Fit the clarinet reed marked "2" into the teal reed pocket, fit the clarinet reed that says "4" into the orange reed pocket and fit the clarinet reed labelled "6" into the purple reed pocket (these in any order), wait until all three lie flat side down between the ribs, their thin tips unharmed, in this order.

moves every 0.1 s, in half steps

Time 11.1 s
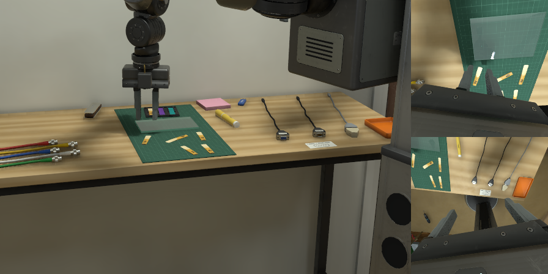C519 R556564646500600500582500558110e591484695 L464627648499600500600501496029e448527598

L502522411499510498500e469506435
L501532438e482518460
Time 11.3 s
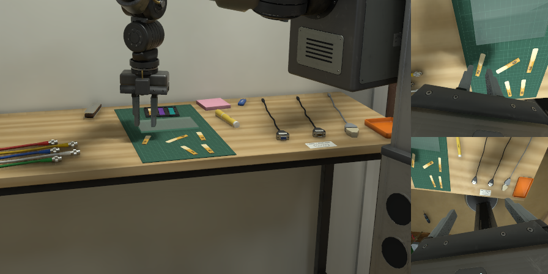C519 R556564646500600500582500558110e591484695 L464629639500600500600500492029e444527591

L501534469
L500526489498502501500
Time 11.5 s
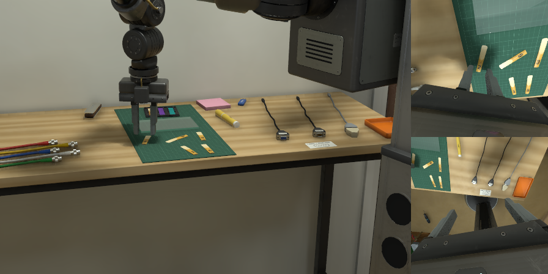C519 R556564646500600500582500558110e592485695 L464632635500600500600500491029e443529589

hold
hold
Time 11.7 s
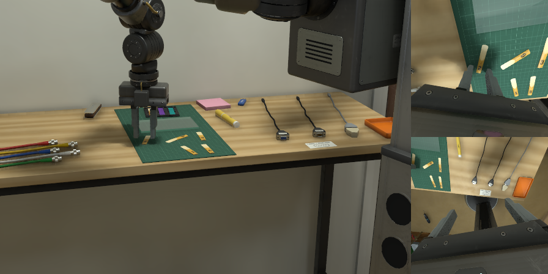C519 R556564646500600500582500558110e592485695 L464634635500600500600500490029e443530589

hold
hold
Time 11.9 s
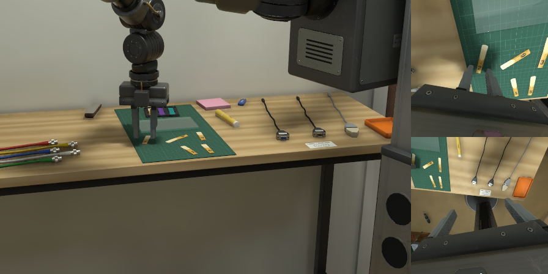C519 R556564646500600500582500558110e592485695 L464634635500600500600500490029e443530589

L500506500502500499497
L501514502
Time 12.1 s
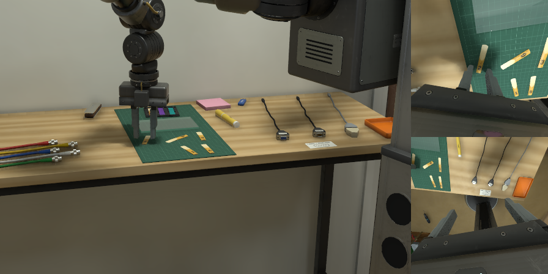C519 R556564646500600500582500558110e592485695 L464634635500600500600500490025e443530589

L500518500500498500497
L500514500
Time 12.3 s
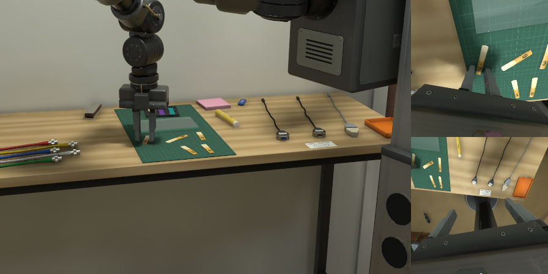C519 R556564646500600500582500558110e592485695 L464636635500600500600500491022e443532589

L500510500500500500500
hold
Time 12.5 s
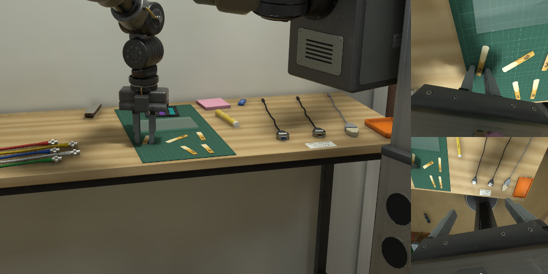C519 R556564646500600500582500558110e592485695 L464637635500600500600500491022e444532590

hold
hold
L500500500500500500497
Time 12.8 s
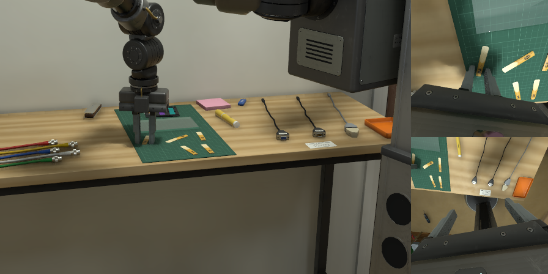C519 R556564646500600500582500558110e592485695 L464637635500600500600500491022e444533589

hold
L500500500500500500496
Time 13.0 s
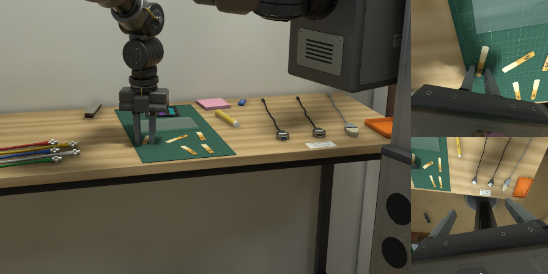C519 R556564646500600500582500558110e592485695 L464637635500600500600500491020e443533589

hold
L500500500500500500497
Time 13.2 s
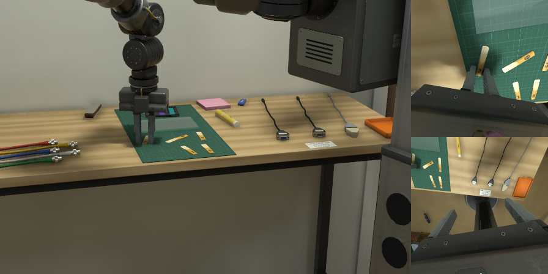C519 R556564646500600500582500558110e592485695 L464637635500600500600500491018e443533589

hold
L500500500500500500497
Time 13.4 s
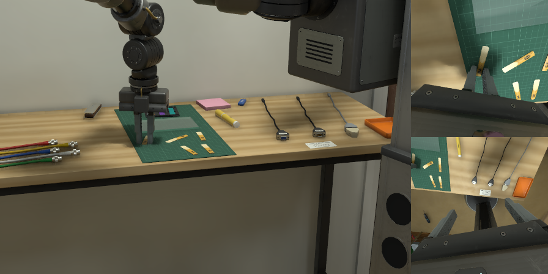C519 R556564646500600500582500558110e592485695 L464637635500600500600500491015e443533589

hold
L500500500500500500497
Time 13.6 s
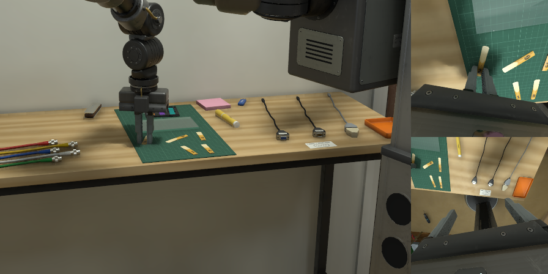C519 R556564646500600500582500558110e592485695 L464637635500600500600500491012e443533589

hold
hold
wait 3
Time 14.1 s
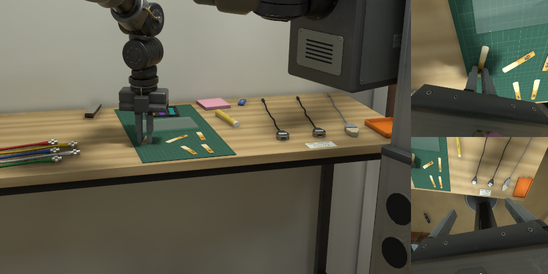C519 R556564646500600500582500558110e592485695 L464637635500600500600500491011e443533589

L501488502
L502474504
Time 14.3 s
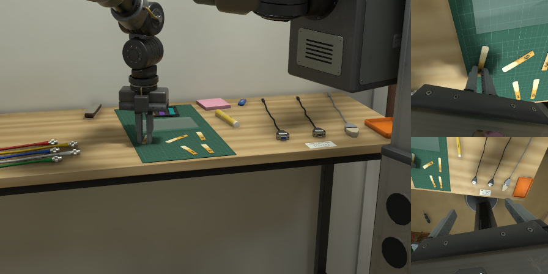C519 R556564646500600500582500558110e592485695 L464636635500600500600500491011e443532589

L506456524502496499500
L511450545503492501500
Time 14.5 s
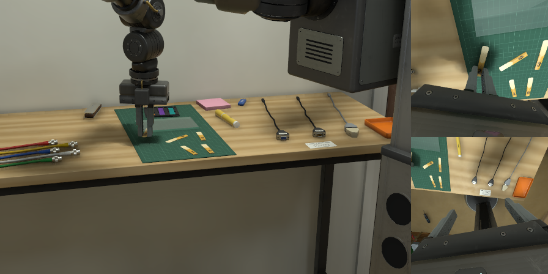C519 R556564646500600500582500558110e592485695 L464632638500600501600500492011e444530589

L519462577503488501500
L525478600503486501500e540490579
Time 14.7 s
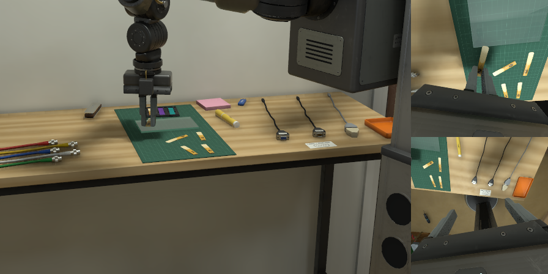C519 R556564645500600500582500558110e592485695 L466628645500600502600500496011e446528594

L529494614504484500500e548504588
L529498619504482500500e553506588
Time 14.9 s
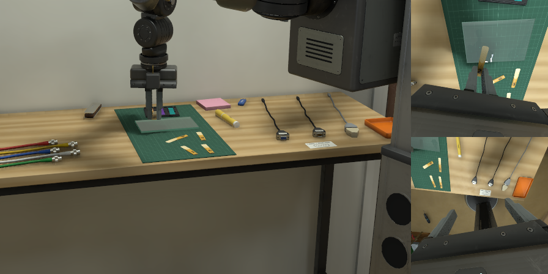C519 R556564646500600500582500558110e591484695 L469628657500600503600500502011e450528602

L528500617506482499500
L528500617506484499500
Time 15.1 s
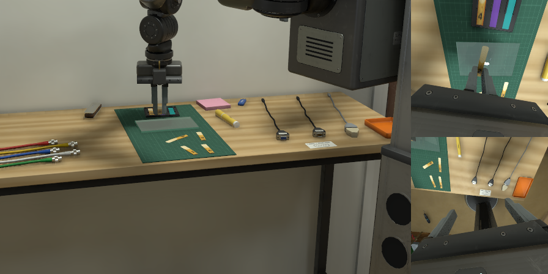C519 R556564646500600500582500558110e591484695 L472628668500600504600500508011e456529611

L528502617505486502500
L527504615504488500500
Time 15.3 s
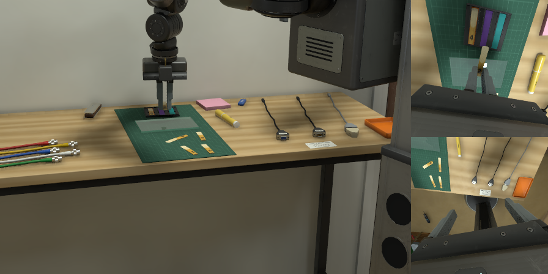C519 R556564646500600500582500558110e591484695 L474628679499600506599500512011e462531619

L525514600503490501500
L519526581503494501500
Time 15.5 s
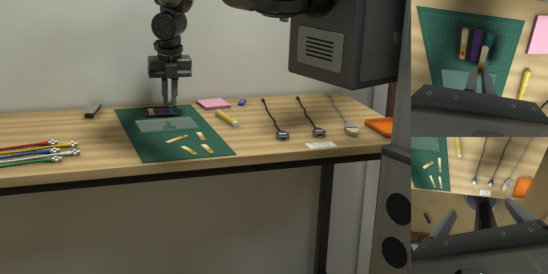C519 R556564646500600500582500558110e591484695 L476629686500600506599499515011e471534626

L510534548
L503530523
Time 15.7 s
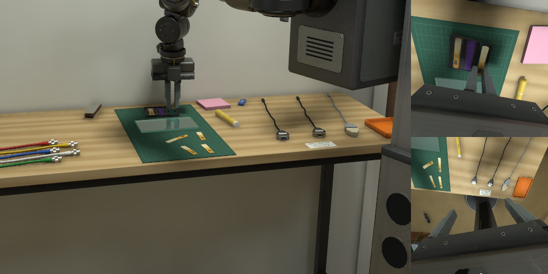C519 R556564646500600500582500558110e591484695 L478633692499600506599500516011e477537631

L500520504
hold
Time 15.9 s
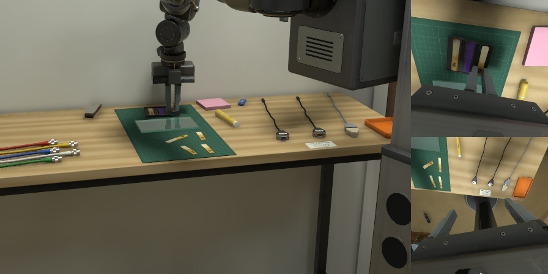C519 R556564646500600500582500558110e591484695 L478634693499600507599500516011e479539632

L499502498
hold
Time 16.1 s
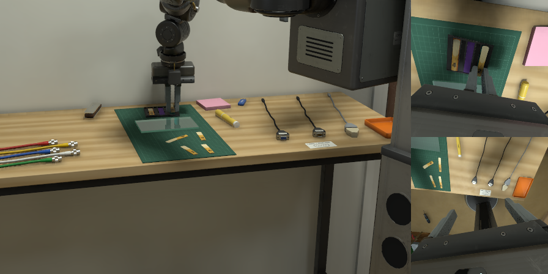C519 R556564646500600500582500558110e591484695 L478634693499600507599500516011e478539632

hold
L499504498
L499506498
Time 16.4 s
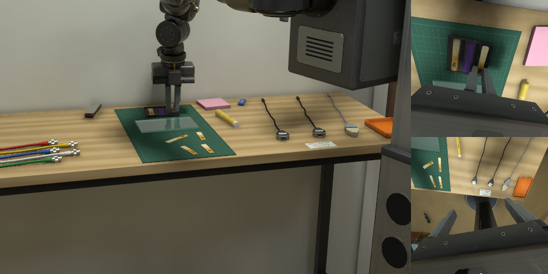C519 R556564646500600500582500558110e591484695 L478635693499600507599500516011e478539632

L499508498
hold
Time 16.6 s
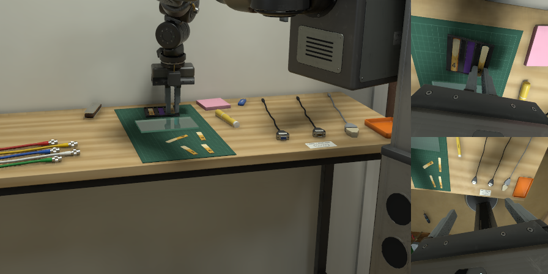C519 R556564646500600500582500558110e591484695 L478635692499600507599500516011e478540632

L500504500497500499500
L500502500496500500500
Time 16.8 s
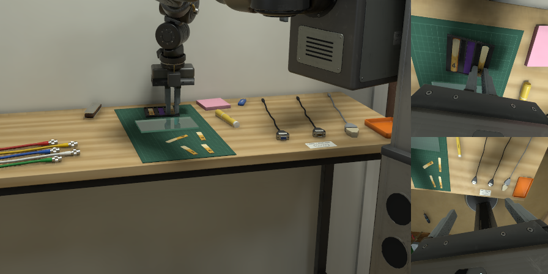C519 R556564646500600500582500558110e591484695 L478636692499600507599500516011e479540632

L499502498491500500500
L502500499490500498500
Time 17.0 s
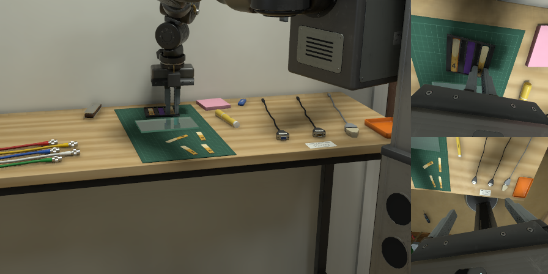C519 R556564646500600500582500558110e591484695 L478636692499600504599500516011e481541633

L502500499493500499500
hold
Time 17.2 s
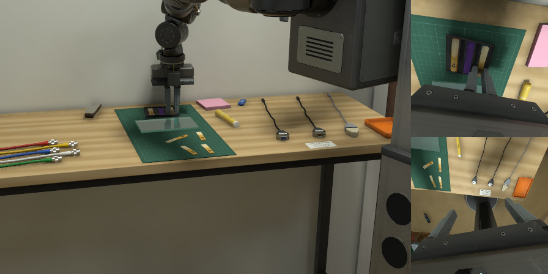C519 R556564646500600500582500558110e591484695 L478636692500600501599500516011e484542635

hold
L500500500500500500505
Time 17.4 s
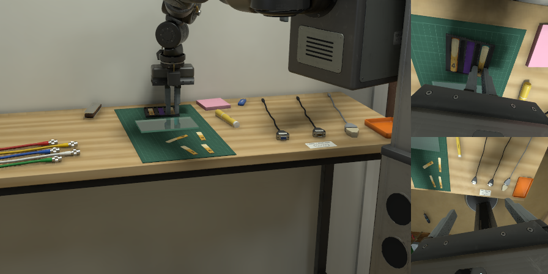C519 R556564646500600500582500558110e591484695 L478636692500600501599500516011e484542635

hold
hold
